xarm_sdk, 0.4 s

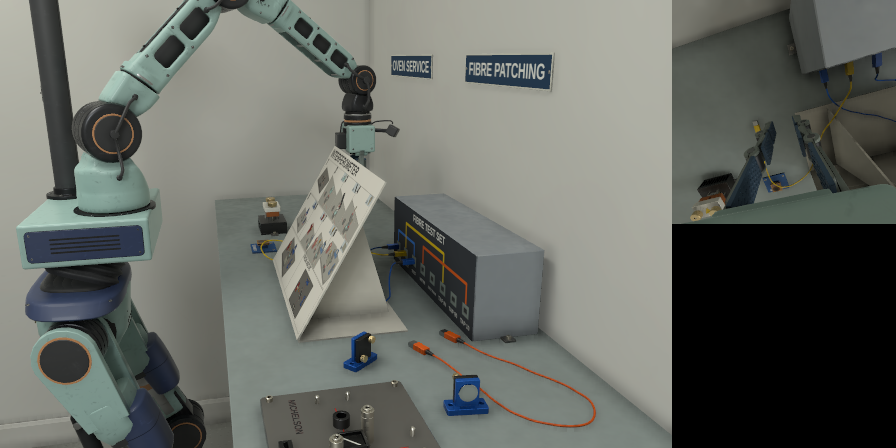R 550 166 126, 0 -2 -100, -1 -100 2, 32. Base. Camera 226 -1198 460, 19 95 -27, 98 -20 -1
arm.set_servo_cartesian([549.5, 166.2, 126.3, 179.0, -0.1, -0.6])
arm.set_gripper_position(198)
base.move(0.0, 0.0, 0.0)

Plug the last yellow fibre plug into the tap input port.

arm.set_servo_cartesian([525.2, 235.3, 93.9, 179.7, 0.0, -1.4])
base.move(0.1, 0.0, 0.0)
